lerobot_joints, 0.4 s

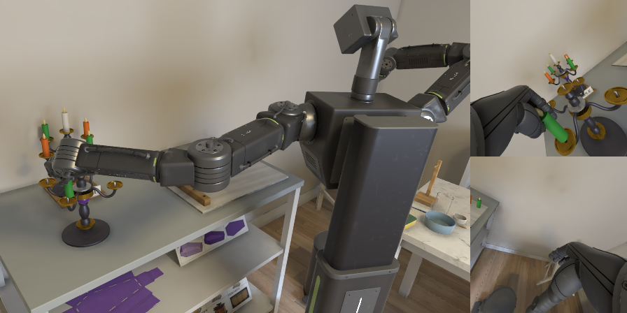R joints -9 128 16 118 99 -46 46, 482 -300 1184, 0 0 -100, 100 0 0, 81, tips 13 -10 103, 18 89 104, 3 90 105, -11 90 102, -24 88 86. L joints 97 134 -95 65 132 -54 -55, 101 776 1054, 32 5 -94, -83 -46 -31, 0, tips -6 -39 99, 18 -43 105, 3 -48 107, -8 -36 46, -19 -36 42. Torso joints 768. Base. Camera -803 594 1543, 87 -25 -42, -24 -97 9
{"right_j1.pos": -9.5, "right_j2.pos": 128.1, "right_j3.pos": 15.5, "right_j4.pos": 118.3, "right_j5.pos": 98.9, "right_j6.pos": -46.5, "right_j7.pos": 45.7, "right_grip.pos": 100, "right_thumb_x.pos": 12.5, "right_thumb_y.pos": -10.4, "right_thumb_z.pos": 103.3, "right_index_x.pos": 17.7, "right_index_y.pos": 89.0, "right_index_z.pos": 104.3, "right_middle_x.pos": 3.3, "right_middle_y.pos": 89.6, "right_middle_z.pos": 105.3, "right_ring_x.pos": -10.5, "right_ring_y.pos": 89.9, "right_ring_z.pos": 102.2, "right_little_x.pos": -23.7, "right_little_y.pos": 87.8, "right_little_z.pos": 85.8, "left_j1.pos": 97.5, "left_j2.pos": 134.1, "left_j3.pos": -94.7, "left_j4.pos": 65.0, "left_j5.pos": 132.1, "left_j6.pos": -54.2, "left_j7.pos": -55.2, "left_grip.pos": 0, "left_thumb_x.pos": -6.3, "left_thumb_y.pos": -38.8, "left_thumb_z.pos": 98.7, "left_index_x.pos": 17.9, "left_index_y.pos": -43.1, "left_index_z.pos": 105.1, "left_middle_x.pos": 3.2, "left_middle_y.pos": -47.6, "left_middle_z.pos": 106.7, "left_ring_x.pos": -8.1, "left_ring_y.pos": -36.0, "left_ring_z.pos": 46.4, "left_little_x.pos": -18.7, "left_little_y.pos": -35.7, "left_little_z.pos": 42.2, "t1.pos": 768.1, "forward.pos": 0.0, "left.pos": 0.0, "turn_left.pos": 0.0}

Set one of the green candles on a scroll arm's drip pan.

{"right_j1.pos": -9.6, "right_j2.pos": 128.2, "right_j3.pos": 15.6, "right_j4.pos": 118.4, "right_j5.pos": 98.9, "right_j6.pos": -46.5, "right_j7.pos": 45.8, "right_grip.pos": 100, "right_thumb_x.pos": 12.5, "right_thumb_y.pos": -10.3, "right_thumb_z.pos": 103.3, "right_index_x.pos": 17.8, "right_index_y.pos": 89.0, "right_index_z.pos": 104.3, "right_middle_x.pos": 3.3, "right_middle_y.pos": 89.6, "right_middle_z.pos": 105.3, "right_ring_x.pos": -10.6, "right_ring_y.pos": 89.9, "right_ring_z.pos": 102.2, "right_little_x.pos": -23.7, "right_little_y.pos": 87.8, "right_little_z.pos": 85.8, "left_j1.pos": 100.5, "left_j2.pos": 135.2, "left_j3.pos": -97.1, "left_j4.pos": 66.2, "left_j5.pos": 131.2, "left_j6.pos": -51.8, "left_j7.pos": -57.4, "left_grip.pos": 0, "left_thumb_x.pos": 14.9, "left_thumb_y.pos": -59.7, "left_thumb_z.pos": 91.2, "left_index_x.pos": 16.3, "left_index_y.pos": -29.8, "left_index_z.pos": 99.2, "left_middle_x.pos": 4.3, "left_middle_y.pos": -31.3, "left_middle_z.pos": 97.7, "left_ring_x.pos": -8.2, "left_ring_y.pos": -36.1, "left_ring_z.pos": 46.2, "left_little_x.pos": -18.4, "left_little_y.pos": -35.8, "left_little_z.pos": 42.1, "t1.pos": 768.1, "forward.pos": 0.0, "left.pos": 0.0, "turn_left.pos": 0.0}
